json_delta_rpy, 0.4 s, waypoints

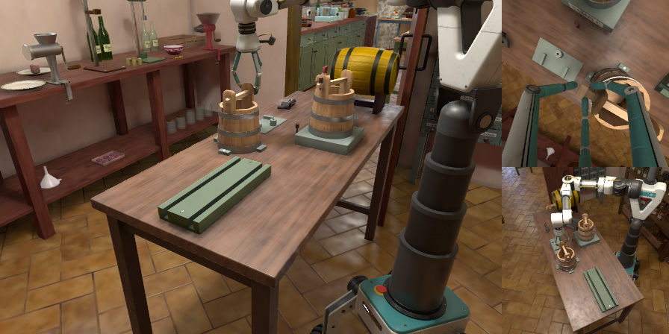R 404 -556 186, -10 -9 -99, 72 68 -13, 31, tips 0 -25 199, 18 10 199, -18 10 199. Base. Camera 749 685 517, -24 -86 -45, -96 26 0

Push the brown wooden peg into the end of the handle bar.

{"arm": {"position": {"x": 10.1, "y": 10.0, "z": 0.0}, "rotation": {"roll": 0.1, "pitch": 0.2, "yaw": 0.5}, "grip": 0.43, "thumb": {"thumb_x": 0.0, "thumb_y": -19.5, "thumb_z": 0.5}, "index": {"index_x": 19.7, "index_y": 12.2, "index_z": 0.5}, "middle": {"middle_x": -19.7, "middle_y": 12.2, "middle_z": 0.5}}, "base": {"forward": -0.1, "left": -0.3, "turn_left": 0.0}}
